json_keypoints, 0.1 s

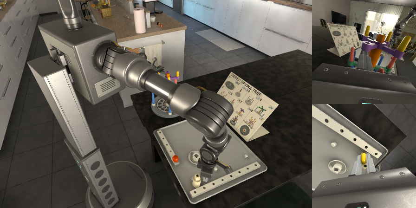R 200 -619 900, 0 0 -100, -91 -42 0, 14. L 589 -9 1028, 5 -100 0, -100 -5 0, 0. Base. Camera -272 -827 1753, 52 57 -64, 71 -70 -5
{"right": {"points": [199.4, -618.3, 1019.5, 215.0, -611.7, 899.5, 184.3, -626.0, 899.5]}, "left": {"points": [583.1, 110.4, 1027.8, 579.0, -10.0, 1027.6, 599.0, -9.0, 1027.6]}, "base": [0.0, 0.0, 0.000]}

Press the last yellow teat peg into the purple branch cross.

{"right": {"points": [224.2, -589.3, 1066.8, 233.4, -585.3, 946.8, 214.8, -594.0, 946.9]}, "left": {"points": [583.5, 110.7, 1027.5, 579.2, -9.7, 1027.2, 599.7, -8.7, 1027.2]}}
